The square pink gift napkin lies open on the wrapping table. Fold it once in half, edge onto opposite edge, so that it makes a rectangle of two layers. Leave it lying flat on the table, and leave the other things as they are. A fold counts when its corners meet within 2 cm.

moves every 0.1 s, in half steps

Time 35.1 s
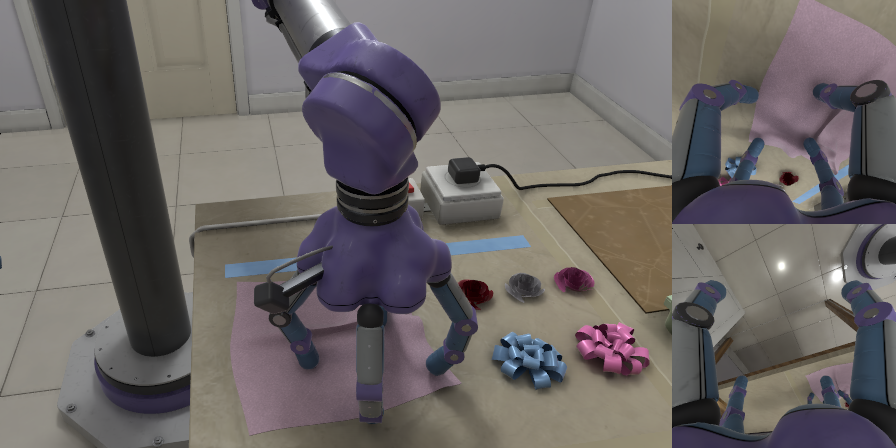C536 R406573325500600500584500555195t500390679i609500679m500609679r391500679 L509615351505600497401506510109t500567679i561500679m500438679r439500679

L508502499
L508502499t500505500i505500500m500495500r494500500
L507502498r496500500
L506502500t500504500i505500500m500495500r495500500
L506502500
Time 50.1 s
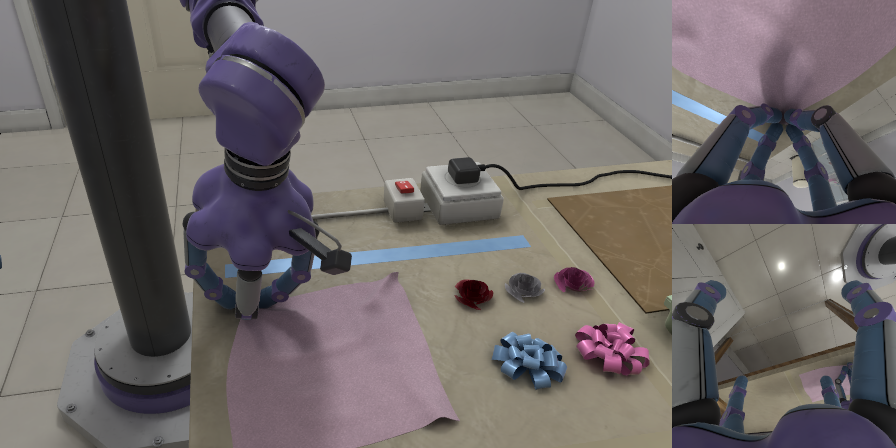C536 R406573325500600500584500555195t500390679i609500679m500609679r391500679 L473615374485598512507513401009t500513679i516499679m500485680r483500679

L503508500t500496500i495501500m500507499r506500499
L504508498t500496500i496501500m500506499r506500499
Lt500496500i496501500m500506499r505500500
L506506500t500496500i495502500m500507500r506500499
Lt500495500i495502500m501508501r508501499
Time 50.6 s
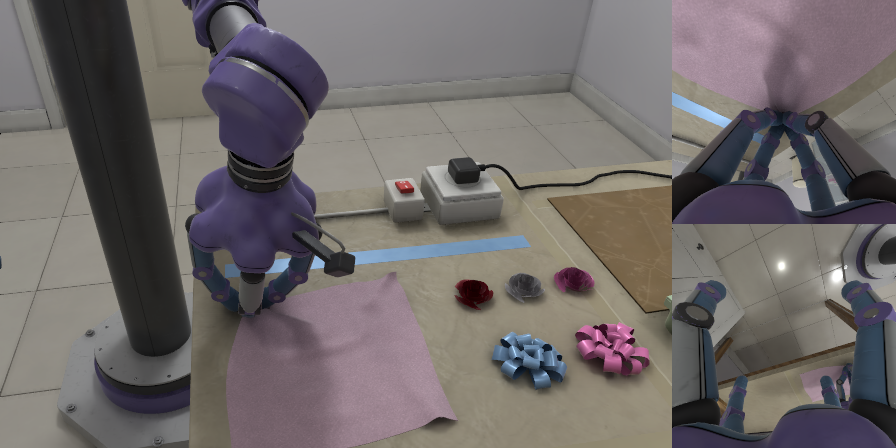C536 R406573325500600500584500555195t500390679i609500679m500609679r391500679 L474615374485598512507513401000t500508679i511498679m499489682r486500681

Lt500495500i500502499m501509499r510501499
Lt500493500i500502499r511500499
L500508503i495502498r513500497
L499506504t500489493i481502491m500521490r521500487
L499508504t500480486i469502482m500535480r535501477
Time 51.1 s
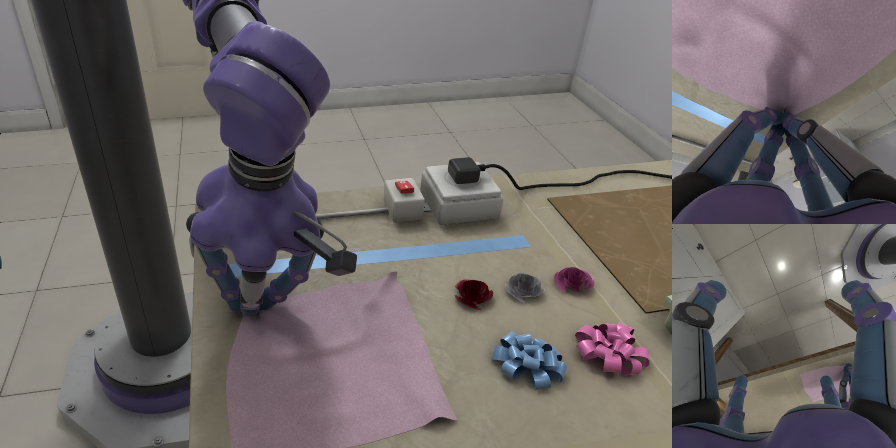C536 R406573325500600500584500555195t500390679i609500679m500609679r391500679 L474615374485598512507513401000t500506681i512499681m500491683r488499684

Lt500475480i462502473m500543471r543501469
Lt500474482i463501474r543500471
hold
hold
L500496500
L500490500
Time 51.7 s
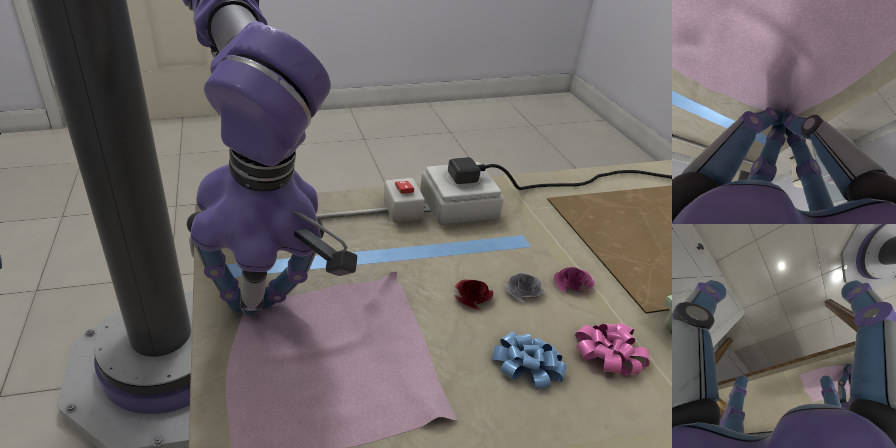C536 R406573325500600500584500555195t500390679i609500679m500609679r391500679 L474614374485598512507513401000t500507680i511499680m499493683r488501684

L501482498500500503500
L503474497500500506500t500479487i471501481m501533480r535499478
L511466493501500508500t500483489i476501485m501528484r530499482
L515464492501500514500t500480487i472501482m501531481r533499479
L522466487501500514500t500478486i469500480m501535479r537499477
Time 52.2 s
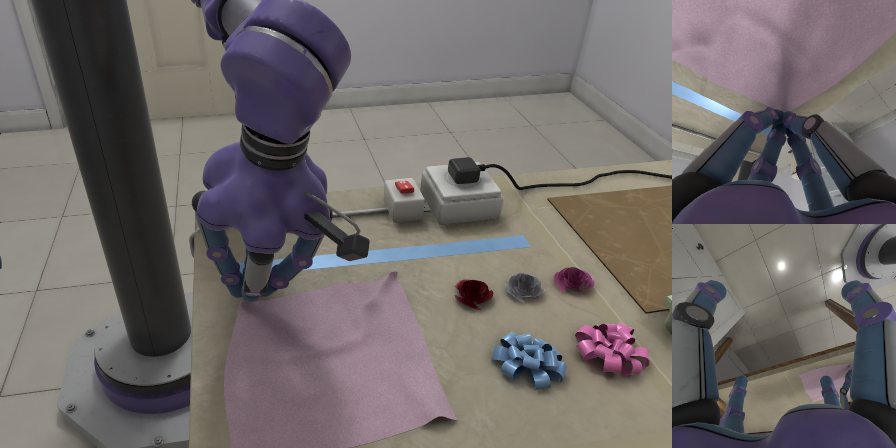C536 R406573325500600500584500555195t500390679i609500679m500609679r391500679 L476607373479597513506514401000t500508681i511500681m499493682r488501684

L527468481501498514500t500475484i466500477m501537476r540499474
L528470479501498514500t500497498i494500498m501502496r507499494
L531476479500500513500t500498498i495500498m501501496r506499494
L530482481499500510500t500497498m501503495r508499494
L524486484499498507500t500494496i489500494m500509493r513499492
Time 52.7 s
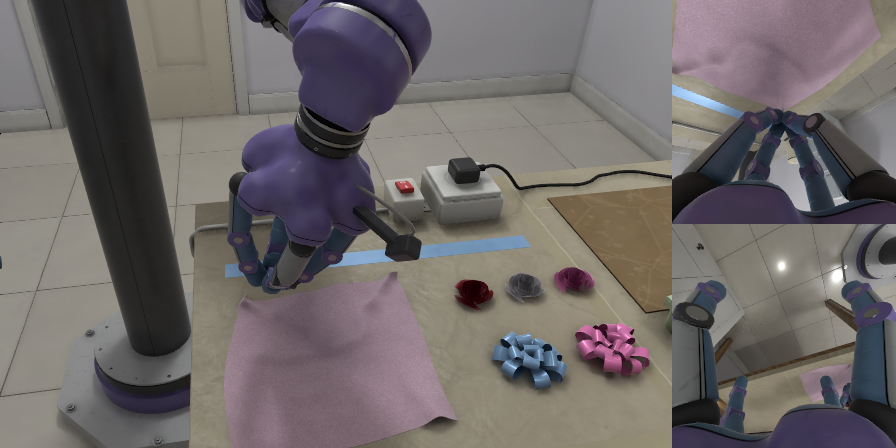C536 R406573325500600500584500555195t500390679i609500679m500609679r391500679 L483600367468594513505516401000t500508680i513499682m499490681r486500683

L513492490t500495497i491500495m500508495r511499494
L504498498499500502500t500496498i492500496m500507497r510499495
Lt500496497i492500495m500508496r511500494
Lm500508496
Li492500496r511499495
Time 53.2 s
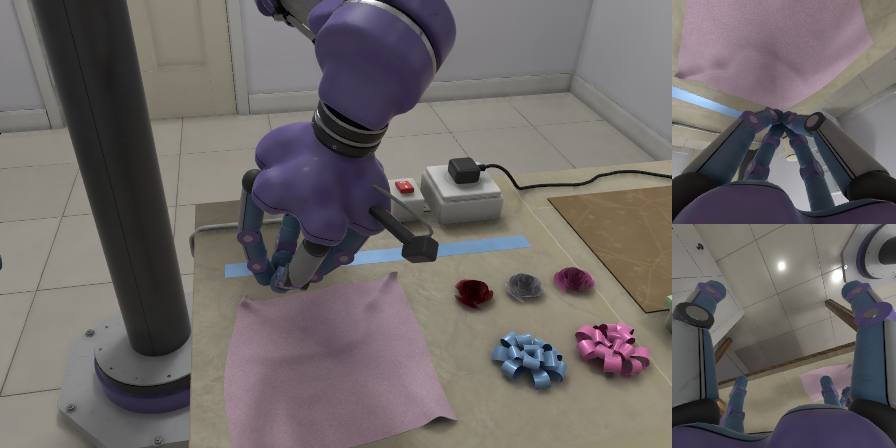C536 R407573325500600500584500555195t500390679i609500679m500609679r391500679 L485599366466593513505515401000t500508679i513499681m499491681r487500682

L498500499i491500495r511499494
L496502502501500498500t500501499i496499497m499502497r506499496
L489504507501500496500t500513501i509499498m499490498r493499497
L482506511500500494500t500520500i518499498m500479499r482499498
L480508514499502492500t500522500i520499500m500479502r480499501
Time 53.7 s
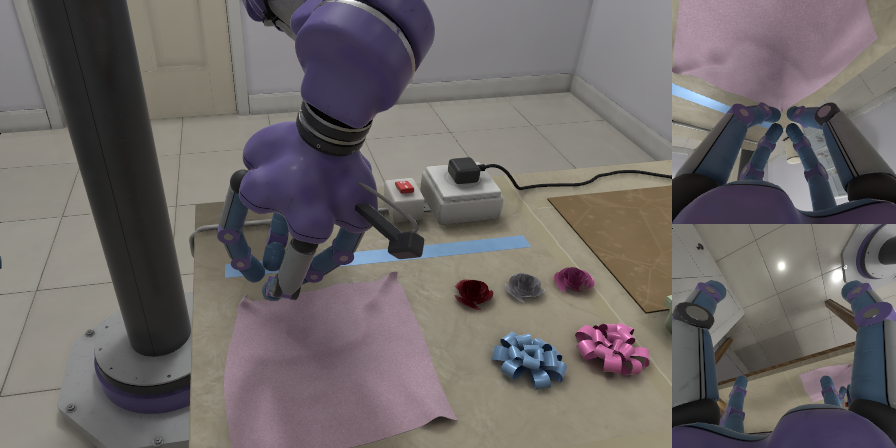C536 R406573325500600500584500555195t500390679i609500679m500609679r391500679 L482600368469594513505515401025t500524679i523499678m499479678r477499679

L476510519499502489500i514500501m500484501r485500500
L471512522500500487500m500493500r494500499
L466512524502500488500t500501500i502501500
L469512521500502487500
L470512519501502490500i500501500m501500500
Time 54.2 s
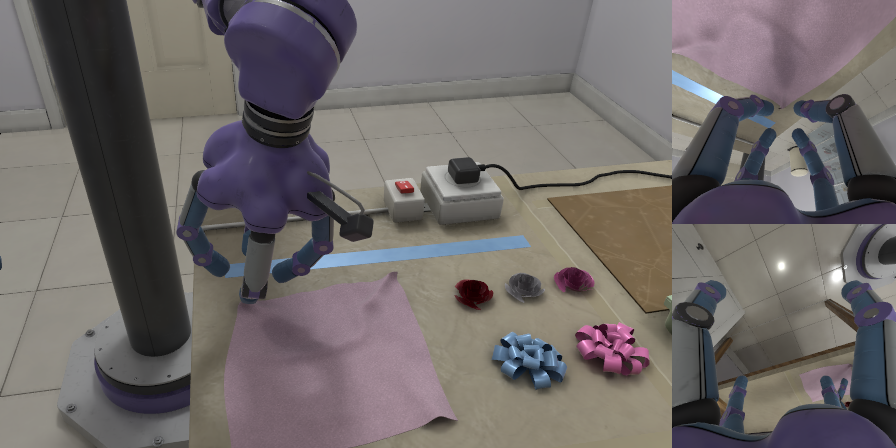C536 R406573325500600500584500555195t500390679i609500679m500609679r391500679 L475603374480597512506513401045t500533679i533499679m499468679r468499679

L474510518501502490500
L480508514501500493500t500499500i499501500r501501500
L484504510501500493500
L492504506
L496502502
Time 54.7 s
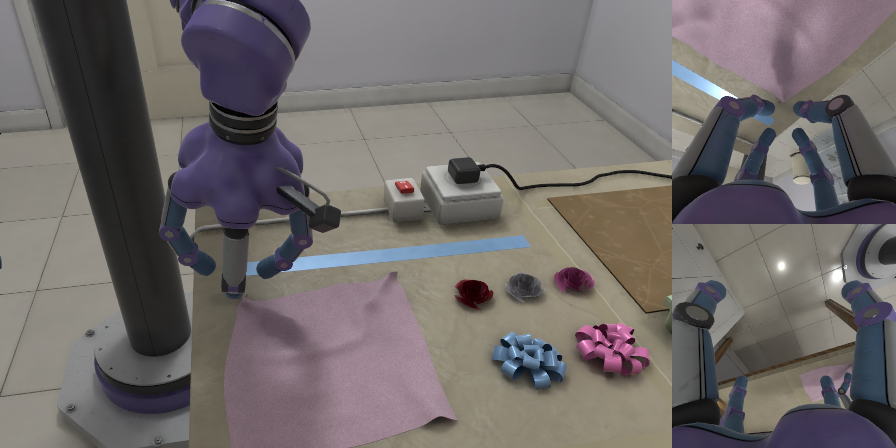C536 R406573325500600500584500555195t500390679i609500679m500609679r391500679 L471605377486598512507513401044t500532679i532500679m500468679r468500679

hold
hold
L503510497503502500500t500502500i501500500m500499500r498500500
L505520497506502500500
L507532495504504501500t500501500
L507536495500504500500
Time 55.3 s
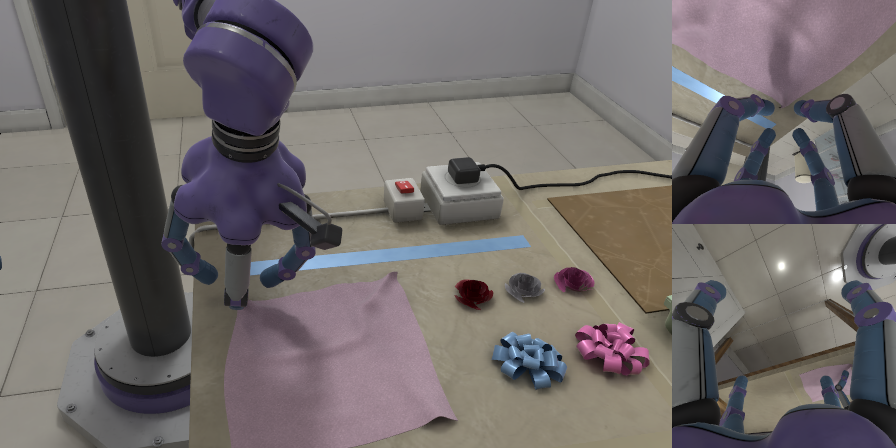C536 R406573325500600500584500555195t500390679i609500679m500609679r391500679 L472609376486598515505516401046t500533679i533500679m500467679r467500679

L504534498496504499500
L501524498491502498500
L500514500
hold
hold
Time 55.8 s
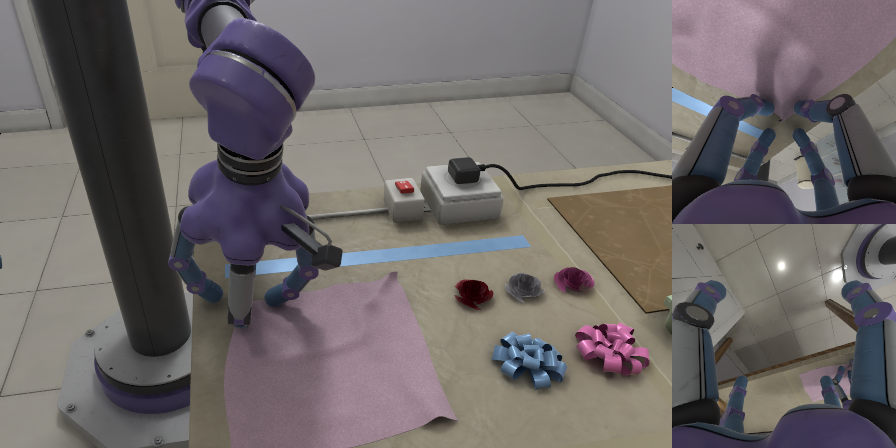C536 R407573325500600500584500555195t500390679i609500679m500609679r391500679 L472614376487598512503513401046t500533679i533500679m500467679r467500679

hold
L500502500
L500506500
L500508500
L500510503i501500500
hold
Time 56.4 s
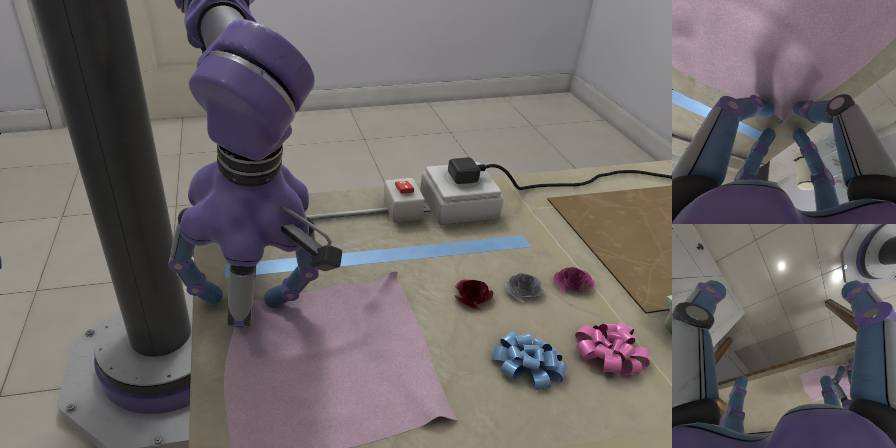C536 R406573325500600500584500555195t500390679i609500679m500609679r391500679 L472615375487599511503512401045t500532678i532499678m500467679r467500679

Lt500502501
hold
L500508503t500503501i502501501
hold
Li503502501
Lt500504502
Lt500500501i498501499m500504498r504500498
L502510501t500496498i493501497m500509496r509500496
Lt500491496i485500494m500516493r515500493
L503510503t500487494i479500490m500521490r520500490
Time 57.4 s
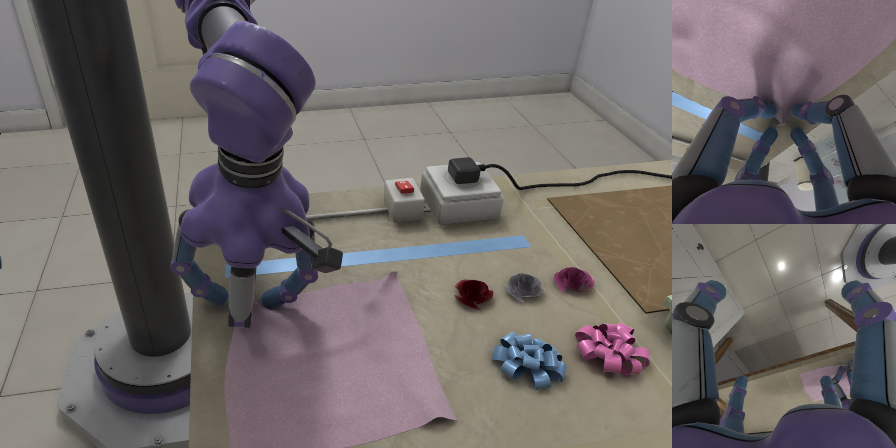C536 R406573325500600500584500555195t500390679i609500679m500609679r391500679 L472615375487599511503512401031t500527676i526500676m500476675r475500675

L503506500t500486493i478500488m500522488r522500489
L503504497t500489495i483500491m500516491
L503504497t500492496m500511494r511500495
L503504497t500495499i492499497m501508497r506499498
L503506497t500500501i499499501m501501501r500499502
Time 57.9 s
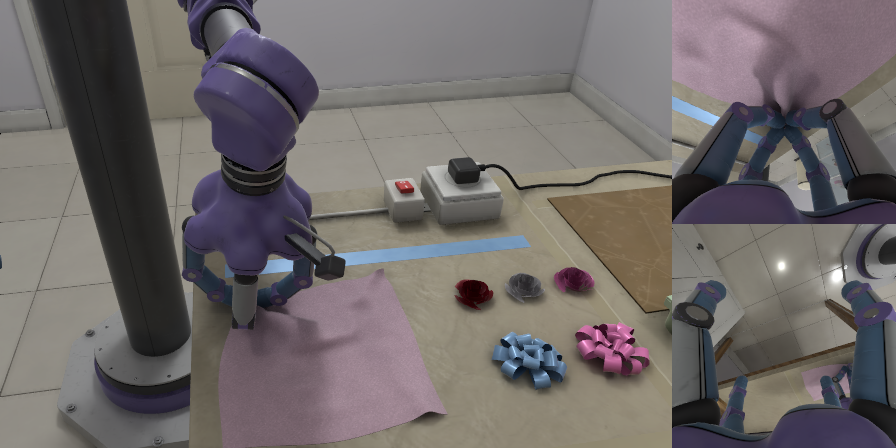C536 R406573325500600500584500555195t500390679i609500679m500609679r391500679 L473617375487598512503513401007t500516672i512501670m500489670r490501669

L503508500t500502502i501499502m500499502r497499503
L503508500t500499501i497500499m500503499r502499500
L504508501t500497500i493500497m500507496r506499497
L504510501t500496499i490500494m500511494r510500494
L504510501t500494497i486501492m501514492r513500492
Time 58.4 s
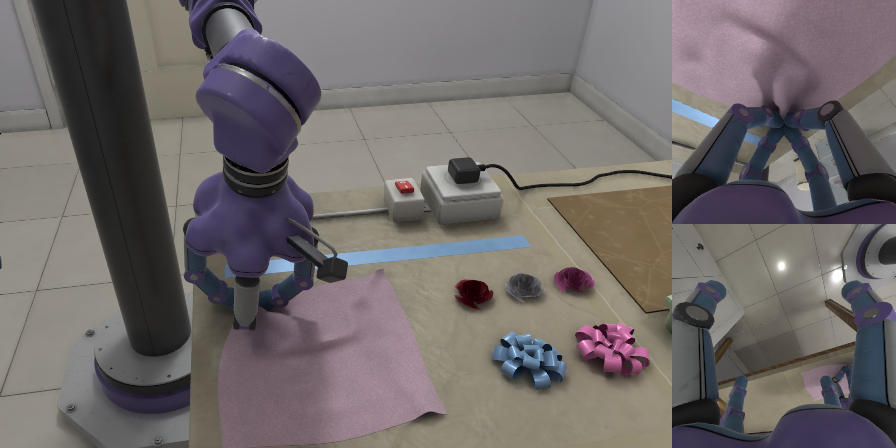C536 R406573325500600500584500555195t500390679i609500679m500609679r391500679 L473617374487598512503512401005t500513672i512499672m499489671r489500671

L504510501t500492496i484501490m501516490r515500491
L504510501
L504510501t500492496i484502490m500516490
L506510500
L506510500
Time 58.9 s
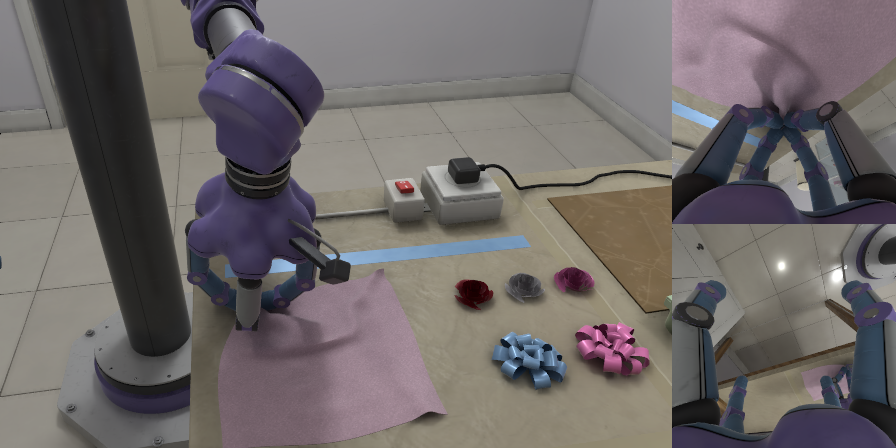C536 R406572325500600500584500555195t500390679i609500679m500609679r391500679 L474617373487598512503512401003t500512672i512498672m500489672r490500671

L504510501t500492496i483502490m500517489r515500490
L504510501
L504510501
L504510501t500491495
L502508501
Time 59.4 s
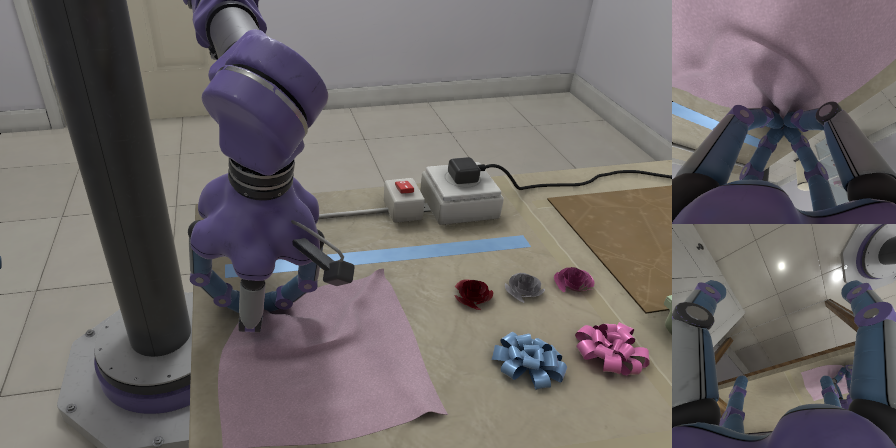C536 R406573325500600500584500555195t500390679i609500679m500609679r391500679 L475617373487598512503512401003t500512672i511498672m499489672r490500672

Li483502489m501518488r516500489
L500510503
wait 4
L502500501
L500498503
L499494502i482502489
L499486502t500492496i485502491m501514491r513500492
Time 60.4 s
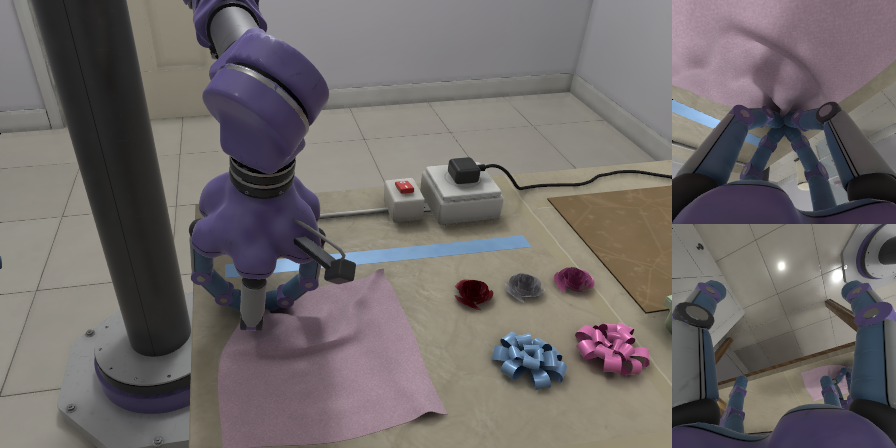C536 R406573325500600500584500555195t500390679i609500679m500609679r391500679 L475616373487598512503513401003t500513673i511498673m500490672r490501672

L503476497499500504500t500497499i492502496m500507497r506499497
L507470495501500508500t500500501i497502499m500502500r501499500
L512466492501500511500r502499499
L516466490501500514500t500499500i496501498m501503499r503499499
L522468487501500514500t500498499i495501498
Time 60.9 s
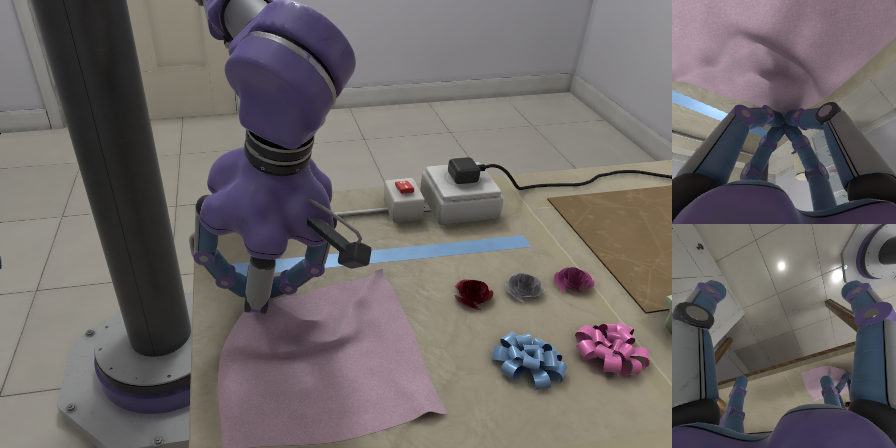C536 R406573325500600500584500555195t500390679i609500679m500609679r391500679 L477608371480597512502513401005t500515675i512500674m500489673r489501673

L524470484501498514500t500497499
L527472481501498514500m500505498
L528478482501500514500r504499498
L524484484500500513500t500496498i494500497r505499498
L519490487499498510500
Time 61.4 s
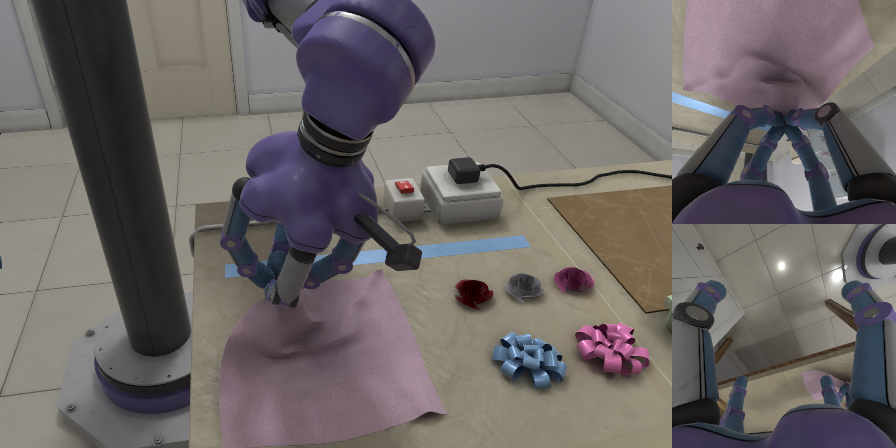C536 R406573325500600500584500555195t500390679i609500679m500609679r391500679 L483602367469594513501514401005t500515675i512500674m499490674r489502674

L511494493m501506497
hold
hold
hold
hold
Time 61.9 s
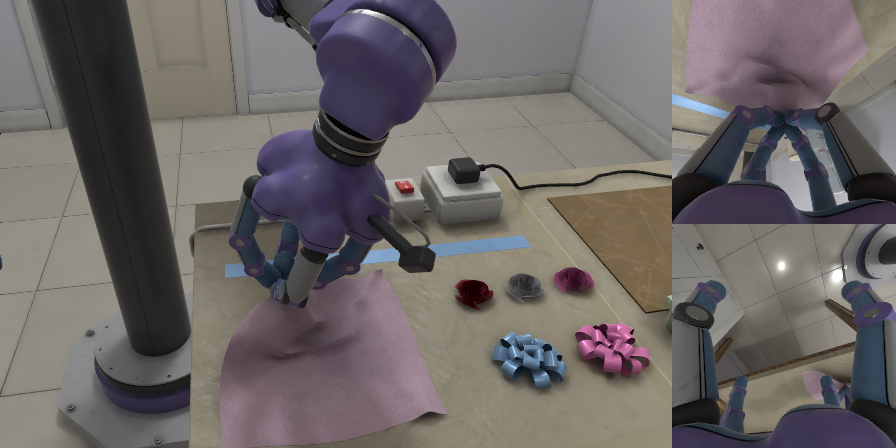C536 R406573325500600500584500555195t500390679i609500679m500609679r391500679 L485601366466593513502514401005t500514675i512499675m500490674r489502674

hold
L512500495498500499500
L525502492496500499500
L535502493494500500500
L538506495494500500500
L542508497494498498500
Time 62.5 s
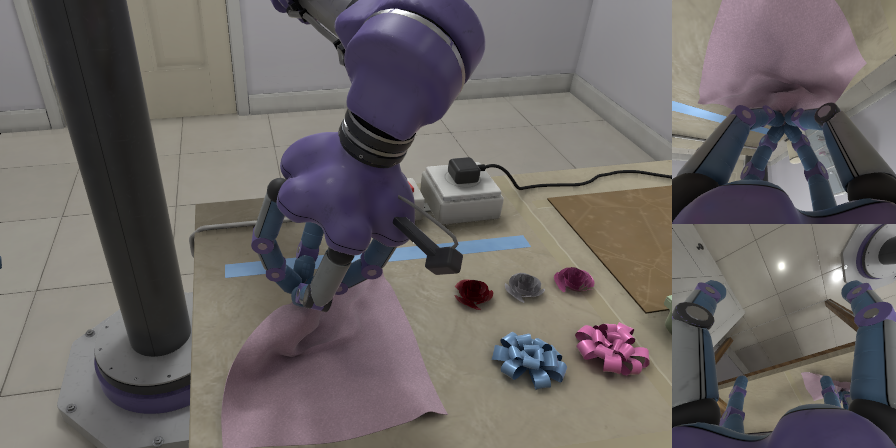C536 R406573325500600500584500555195t500390679i609500679m500609679r391500679 L491602365466593510501511401005t500514675i512499675m500490674r489502674

L541510501494498498500
L535510506494498498500
L526510506496500499500
L515508504496500499500
L507502501
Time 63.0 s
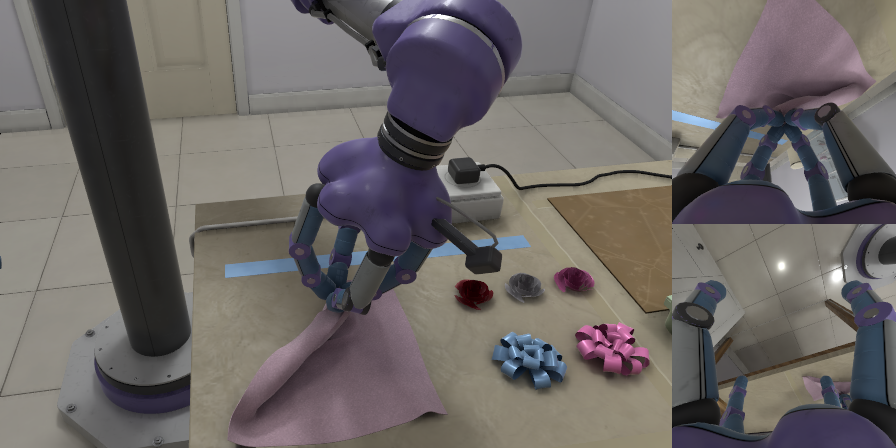C536 R406573325500600500584500555195t500390679i609500679m500609679r391500679 L499604365467594505502507400005t500514675i512499675m500490674r489502674

hold
hold
hold
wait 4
L502500501504490501500
L502500501508480499500
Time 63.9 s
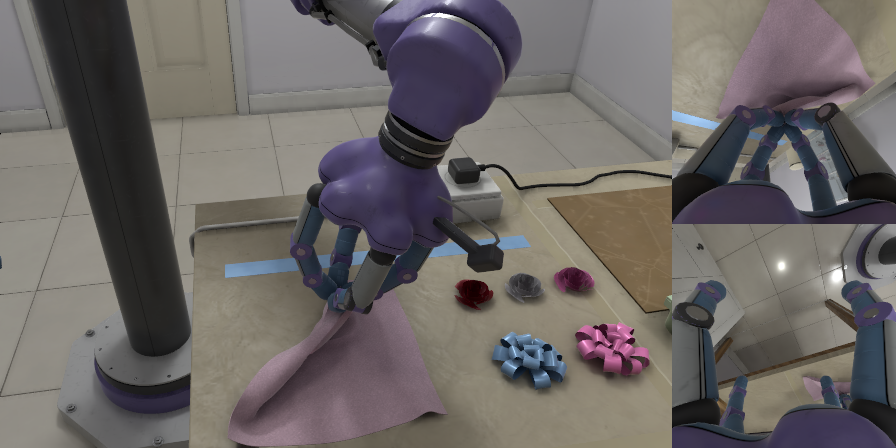C536 R406573325500600500584500555195t500390679i609500679m500609679r391500679 L499604365467594505505507400005t500514675i512499675m500490674r489502674

L504498501511470499500
L504498501513462498500t500494497i490501495m500509495r508498496
L507498504517454496500t500492496i487501493m500512493r511498494
L506500502520446498500t500490494i485501490m500515490r514498491
L507498501520444498500t500487493i482501488m500517489r516499489
